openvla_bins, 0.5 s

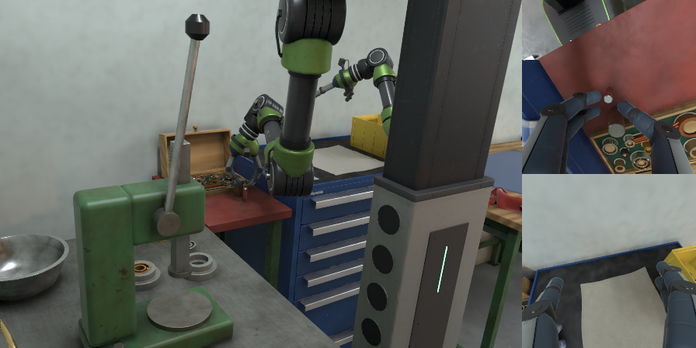R 255 -285 1782, -34 36 87, 91 -8 40, 126, tips 0 -75 146, 12 74 147, -12 74 147. L -51 22 1520, 0 94 33, -100 2 -5, 23, tips 0 21 145, 12 -19 147, -12 -19 147. Base. Camera 1489, 6 -94 -33

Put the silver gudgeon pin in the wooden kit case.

128 128 128 128 128 128 255 128 128 128 128 128 128 128 128 128 127 138 132 128 128 128 47 128 128 128 128 128 128 128 128 128 128 128 128
